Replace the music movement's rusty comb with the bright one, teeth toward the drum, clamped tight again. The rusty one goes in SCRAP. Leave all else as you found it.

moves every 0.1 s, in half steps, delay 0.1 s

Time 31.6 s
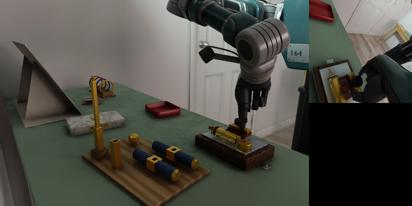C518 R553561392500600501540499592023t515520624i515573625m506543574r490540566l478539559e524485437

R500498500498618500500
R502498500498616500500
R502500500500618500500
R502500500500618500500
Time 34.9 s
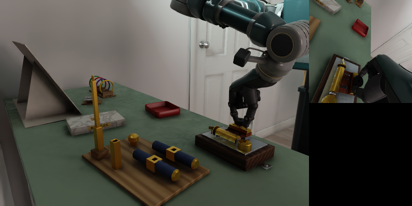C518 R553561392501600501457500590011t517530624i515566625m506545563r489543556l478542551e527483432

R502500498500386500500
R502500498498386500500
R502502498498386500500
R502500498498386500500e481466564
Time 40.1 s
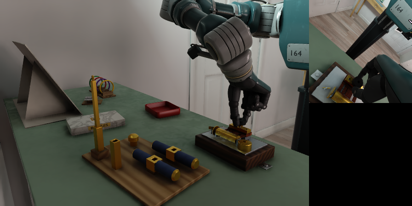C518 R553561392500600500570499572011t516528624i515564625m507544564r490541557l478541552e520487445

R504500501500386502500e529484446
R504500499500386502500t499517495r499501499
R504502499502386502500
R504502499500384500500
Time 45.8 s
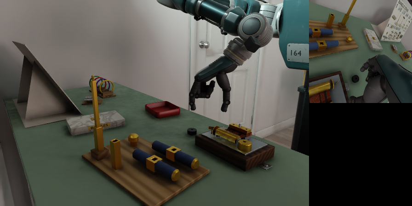C518 R538556406500600500405500531044t515507624i515587626m506544574r490541566l478539560e519475458

R571502441500584500500e546502390
R554506452500566498500
R535506471500542498500
R516504488500520500500
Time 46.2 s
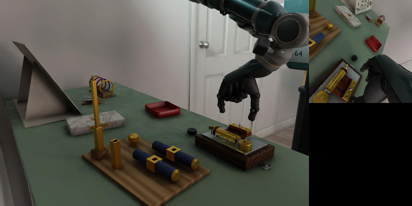C518 R551556394500600500437500578043t515507624i515587625m506544574r490541566l478539560e528474435

hold
hold
hold
hold
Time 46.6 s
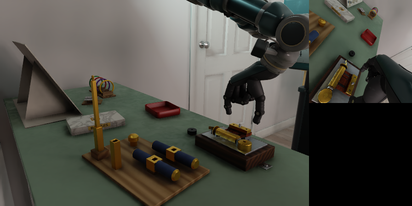C518 R553557392500600500445500583043t515507624i515587625m506544574r490541566l478539560e529475432

hold
R502500500
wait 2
R500514500
R498526500
R498530500
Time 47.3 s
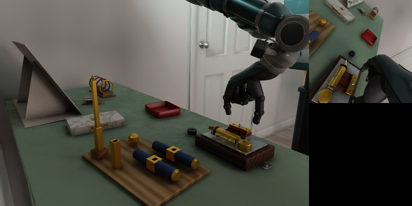C518 R553558392500600500444500583043t515507624i515587625m506544574r490541566l478539560e529476432

R500524498498500500500t500503500i500497500
R502520498t500509500i500492500
R504518501t500502500i500499500
Rt500507500i500494500m500500499r500500499l501500499
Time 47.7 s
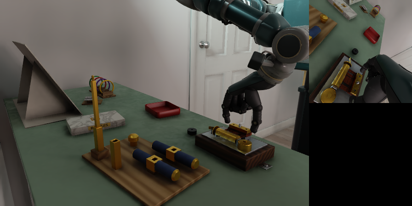C518 R552563392500600500444500583039t515509624i515584625m506544574r490541566l478539560e528479432

Rt500501500i500498500m501500500r500499500l501500500
R502500498t500504500i500495500
Rt501500500i500498500
R502498500t501508500i501491499m500500499r500501498l500500499
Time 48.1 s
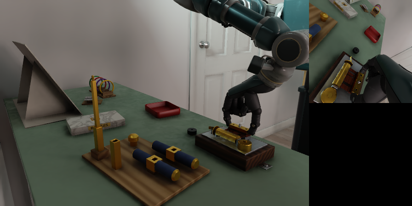C518 R552565392500600499444501583034t515513624i515580625m507544574r490540566l479539559e528480431

R502486500502500500500t501515499i502484498m500500497r500500497l500500497
R502474500502498500500t501519497i502482497
R501466504500490500500m500500497r500500497
R498466514500478500500t501520496i502480496m500500497r500500497l501501498
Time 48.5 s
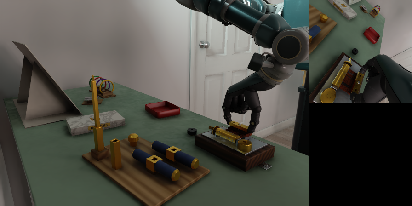C518 R552562392500600500444500583031t515514624i515578625m507544572r490540564l479539557e529479431

R489476529500452500500t501520497m500500497l501501498
R481488543500428500500m500500497r500500497l501501498
R477506551500414502500m500500497l500500498e477474567
R477524551500416502500e477486567
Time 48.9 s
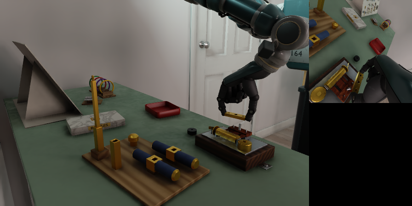C518 R550558397501600500421501562031t515515624i516578625m507544568r490540561l479540555e526473439

R484542536502438502500m500500497r500501497l500500498
R492554521502464500500t501515498i501485498r500501498
R499548506500484500500t500505500i500495500m500500501r500501500l501500500
R502532500t500499500i500501500r500499502l500500501
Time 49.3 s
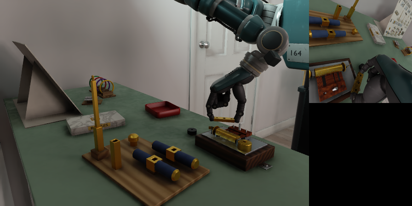C518 R546565405500600500402500521031t515515624i516578625m507544565r490541558l479540552e522474448

R502514500t500499500i500501500
Rt500498500i500502500
Rt500498500i500502500
Rt500494500i500505500m500500501r500500501l501500501
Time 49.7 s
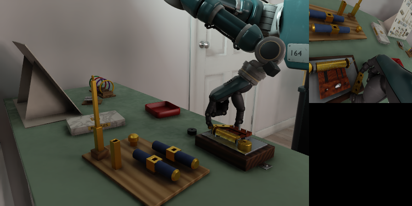C518 R546569406501600500402501519035t515512624i515581625m507544567r490540560l478540553e522476447

Rt500493500i500507500m500500504r500500503l501499503
Ri500506500m500500505r500501504l500499504
Rm500500505l500499504
R504490499m500500504r500501503
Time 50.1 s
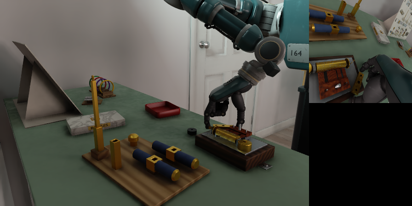C518 R546569406501600500402501519045t515506625i515587626m507544571r490540563l479539557e522476447

R504472499r500500502l500500502
R505454495502508502500r500500502
R510442486502524502500
R517448470500546500500
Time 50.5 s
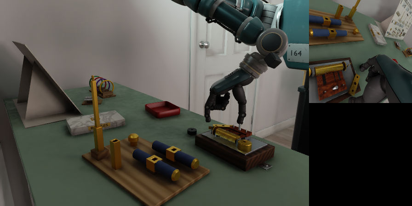C518 R546563405500600500403500523046t515505624i515588625m507544574r490540565l478539559e522473448

R523466459500566498500
R526488452500578498500e525514433
R527506450500580500500
R523520457500568500500
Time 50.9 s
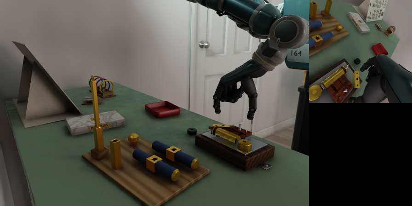C518 R550557397500600501424500564046t515505624i515588625m507544574r490540566l478539559e526472439

R514532474500544500500
R508538489500522500500t500504500i500495500
R504534499t500510500i500490500
R502524500t500511500i500488500
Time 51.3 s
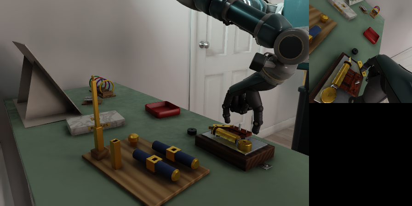C518 R553564392500600501445499583043t515506625i515585626m507544574r490540566l478539559e529479431

R502512500t500510500i500495500
R502504498498500500500t500499500i500498500
Rt501505499i501491499m500500498r500500498l501500499
Rt501512499i502483498m500500497r500500497l501500497
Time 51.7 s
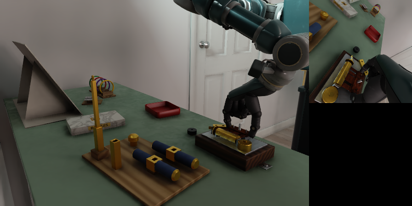C518 R552566392500600500445500583035t515513625i515582626m507544574r490540566l478539559e529481430

R504494501t501516498i502481497
R504480499t501518497i502478496m500500497r500500497
R504466499t501518497m500500497r500500497l500500498
R502456498m500500497l500500498
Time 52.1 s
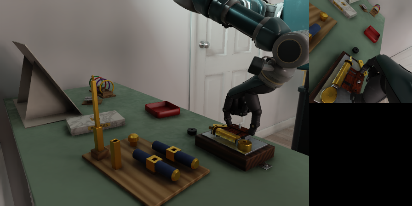C518 R553564392500600500445500583032t515514624i515580625m507544570r490540562l479539556e529480431

R496450512m500500497r500500497l500501498
R482446536500496500500m500500497r500500497l501501498
R463448565500494500500e481446576
R449462587500494500500t501519497m500500497r499501498l500501498e485436593
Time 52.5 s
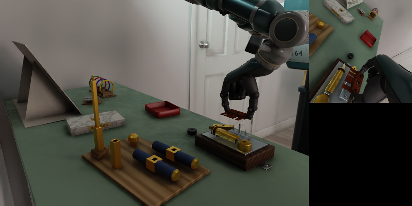C518 R550554396500600500443500582033t515514624i515579625m507544567r491540559l479540554e527474436

R443480600502494502500e481452604
R440492604502492500500
R438498603502492500500m500501498r500501499l500501499
R438498603500492500500
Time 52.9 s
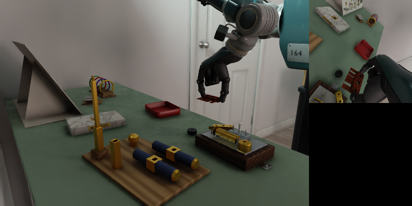C518 R538550417501600500439500579033t515514624i515579625m507544564r490541557l478541552e523465457

R441498602500492502500
R443498602502492502500r500501499l500500499
R442498604502492502500
R440498604502492500500
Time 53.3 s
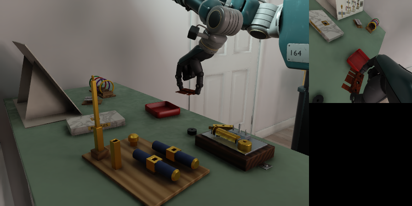C518 R525550438500600500435500576033t515514624i515579625m507545563r490542556l478542551e521467485

R440504604502492500500
R443518600502492502500
R449536591502494502500e541590620
R458558572502496502500e534598591
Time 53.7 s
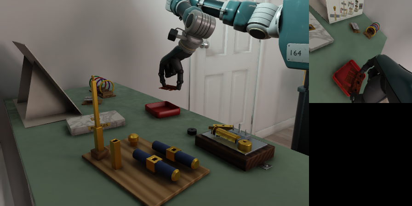C518 R513553458501600500430501572033t515514624i515579625m507545563r490542556l478542551e527476514

R471570550e523584558
R486568526502498502500e510558524
R494550509e503536509
R500524502e501516504
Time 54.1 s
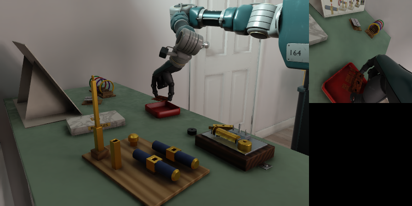C518 R508566467500600501429500571033t515514624i515579625m507545563r490542556l478542551e532493527

hold
hold
hold
R505514497
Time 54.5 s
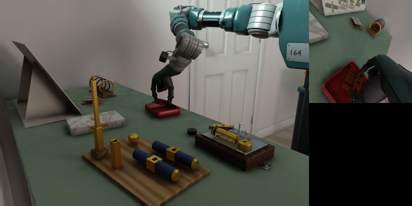C518 R508568467500600501429500571033t515514624i515579625m507545563r490542556l478542551e531495527

R507526495500498500500
R507530495
R505524497t501514498i501485498
R504522499t500505500i500495500
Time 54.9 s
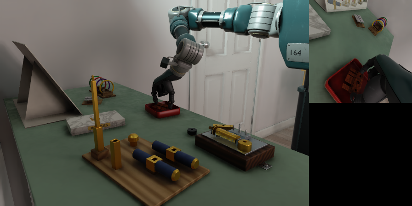C518 R508573467500600500429500570033t515514624i515579625m507545563r490542556l478542551e530495526

R504520501t500499500i500501500
R502512500t500499500i500501500
R502504498t500498500i500502500
Rt500498500i500502500
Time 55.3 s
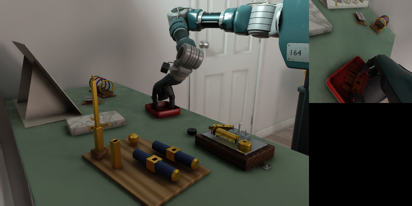C518 R508576467500600500428500570036t515512624i515581625m507545563r490542556l478542551e529496524

Rt500496500i500504500
Rt501495500
Ri501504500
R504490501t501496500
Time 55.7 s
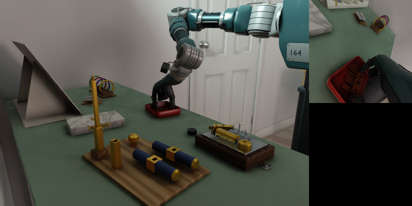C518 R508576467500600500429500570040t515509624i515584625m507545563r490542556l478542551e529496524

R504466501
R496442501500498500500t499500500m500499503r500499502l500499501
R485426508500494500500t499502500i499499500m500499507r500497503l501497503
R463428518500486500500t499499500i499502500m500499508r500498506l500499504
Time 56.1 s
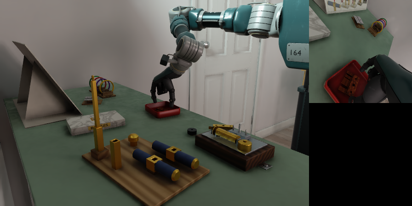C518 R507568467500600500428500569044t515506624i516586625m507544564r490542557l478541551e531495527

R432444531500476500500t500498500m500499507r500499504l501499503
R408466542500468500500m499500505r500500503l500501504
R395484548500466500500r500500502l501499505
R393492549500464502500r500500502
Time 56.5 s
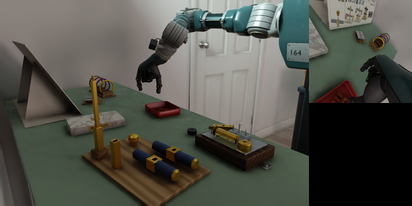C518 R492559474501600500417501556045t515505624i515588625m506543573r490540562l478540556e539497536

R393496549500462502500m500500501r500500502
R395498550500462502500r500500502
R395500548500464502500r500500502
R393500547499464504500
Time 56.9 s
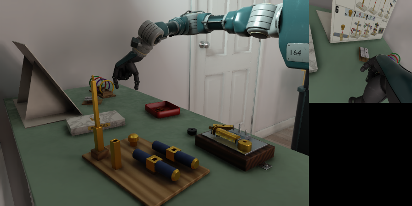C518 R470558484501600500405501533045t515505624i515588625m506543574r490540564l479539559e545500541

R393498547499462504500
R393502547500462502500
R395508546500464502500
R408516540499468504500e460482459
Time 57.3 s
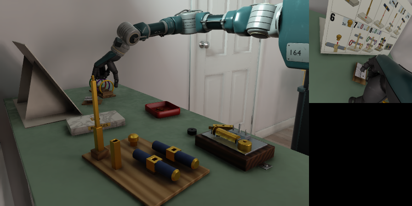C518 R448559493502600500400502507045t515505624i515588625m506543574r490540565l479539559e542499539

R435526528499478504500
R463524516499488504500
hold
R500504500
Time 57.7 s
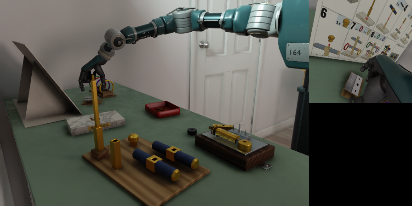C518 R436564499501600500400501493045t515505624i515588625m506543574r490540565l479539559e535496532

hold
hold
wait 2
R505498497
hold
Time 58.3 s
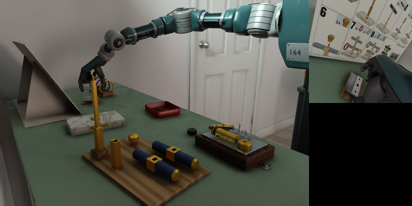C518 R436564499500600500400500493045t515505624i515588625m506543574r490540565l479539559e535496532

hold
hold
R496502513
R488508526502498500500
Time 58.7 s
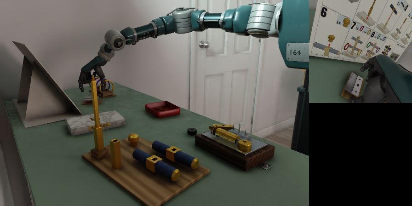C518 R436564498500600500400500493045t515505624i515588625m506543574r490540565l479539559e535496532

R488516522
R496522510
R502524502
R504526501t500503500i500497500
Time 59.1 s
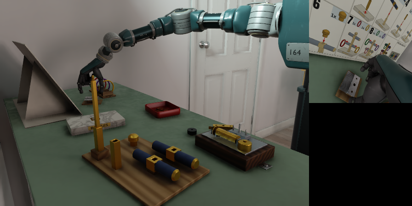C518 R433568502500600501400500492045t515505624i515588625m506543574r490540565l479539559e534497530

R504526499t500508500i500491500
R504524499t500512500i500488500
R504514499t500506500i500498500
Rt500503500i500496500
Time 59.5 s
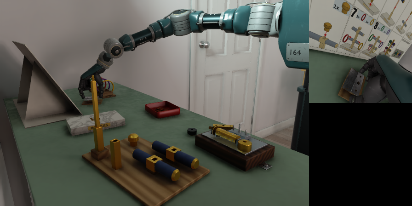C518 R433573502500600501400500492035t515511624i515581625m506543574r490540565l479539559e533498529

Rt501510499i501490499m500500497r500501498l500500498
Rt501516498i502481497r500500497
Rt501517498m500500497l501500497
Rt501520497i502480496m500500497r500500497l501501497
Ri502480497m500500497r500500497
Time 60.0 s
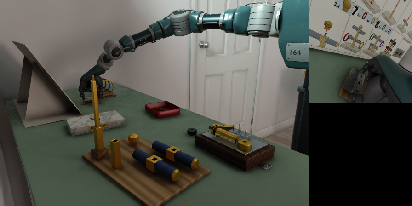C518 R433574503500600501400500492033t515513624i515579625m506543571r490540563l479539557e533498529

R504496499m500500497l500500498
Rm500500497r500500497l500500498
hold
Rm500500497r500501497l500501498
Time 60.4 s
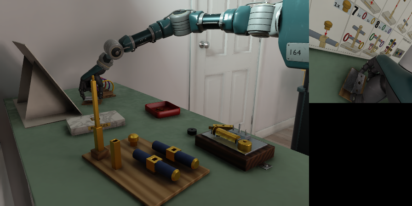C518 R433574503500600501400500492032t515513624i515579625m506543568r490540560l479539554e533498529

hold
R504486499m500500497l500501498
R504470499m500501498r499501499
R509446495
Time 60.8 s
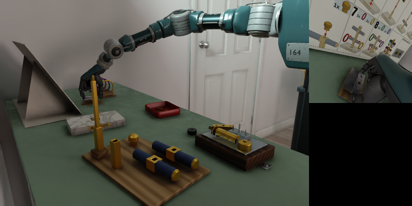C518 R433572503500600501400500492033t515513624i515579625m506544564r491541557l479541552e533498529

R516424490498502500500
R526412480498506500500t502520497m500501499r500501499l500501499
R537414470500510500500
R552424454500512500500
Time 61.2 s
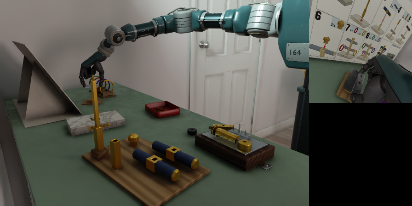C518 R436558500500600500400500495033t515513624i515579625m506545563r490542556l478541551e536497533

R567434438500516500500
R577448428500518498500
R584462423500520498500
R586478419500522498500
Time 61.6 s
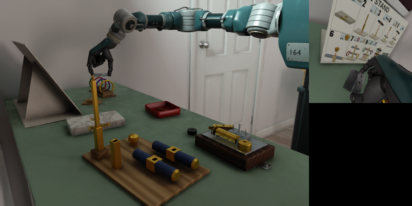C518 R449545488500600500400500507033t515513624i515579625m506545562r490542556l478542551e540496537

R589490417500522498500
R589496415500522498500
R591500416500522498500
R591500414500522498500e468476462
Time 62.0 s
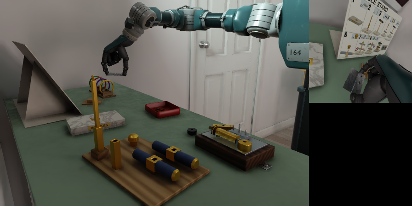C518 R467543472499600500403499523033t515513624i515579625m506545562r490542556l478542551e539496536

R591500414500522498500e463470455
R591500416500522498500e458466445
R591502416500522498500
R591500416500522498500
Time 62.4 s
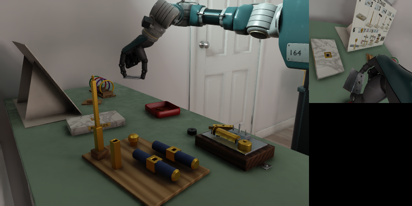C518 R485543455499600500407499537033t515513624i515579625m506545562r490542556l478542551e532490527

R591500416500522498500
R591502416501522496500e456466399
R591502414501522496500e462456388
R591500414500522498500e473438378
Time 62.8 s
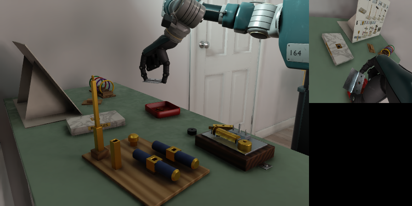C518 R502543439500600500414499551033t515513624i515579625m506545562r490542556l478542551e523484510

R593498414498522498500e491420369
R593498418498524498500e504424367
R591498418500524498500e514434365
R589502417500524498500e518458367
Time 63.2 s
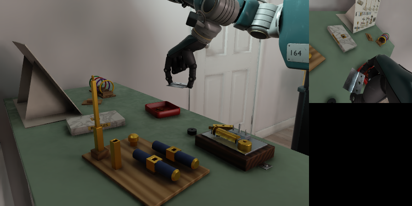C518 R520543422500600500424500564033t515513624i515579625m506545562r490542556l478542551e520469483

R591504416500522498500e523476372
R591512418498522498500e535478374
R588518419498522500500e540486379
R584528423498520500500e537508386
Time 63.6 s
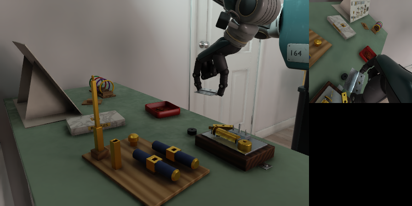C518 R538545405500600500435500576033t515513624i515579625m506545562r490542556l478542551e525462456

R578544430500518498500e529534397
R557554447500514498500e517550420
R533556471500508500500e502554452
R514544490498504500500
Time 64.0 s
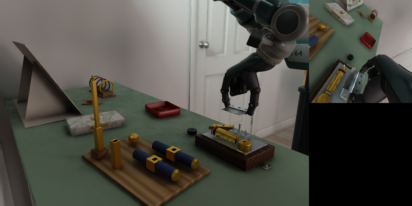C518 R551554392500600501444499583033t515513624i515579625m506545562r490542556l478542551e532467434

R506522499
hold
hold
hold
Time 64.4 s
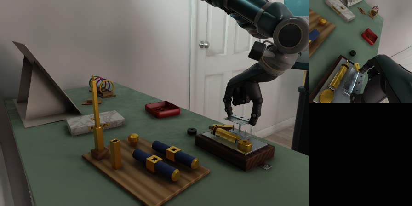C518 R552558392500600500445500584033t515513624i515579625m506545562r490542556l478542551e531472431

hold
hold
R500500500
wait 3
R500504500
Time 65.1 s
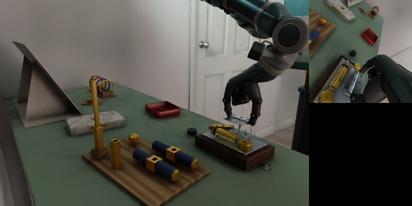C518 R552558392501600500445500584033t515513624i515579625m506545562r490542556l478542551e531472432

R500508502502500500500
R500512502
R502510500
R502512498
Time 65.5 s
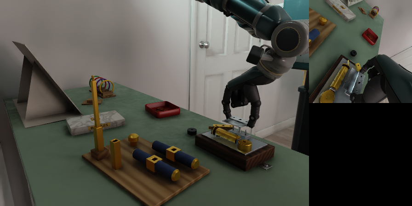C518 R551560392501600501445500584033t515513624i515579625m506545562r490542556l478542551e531473431

R502512498
hold
hold
hold
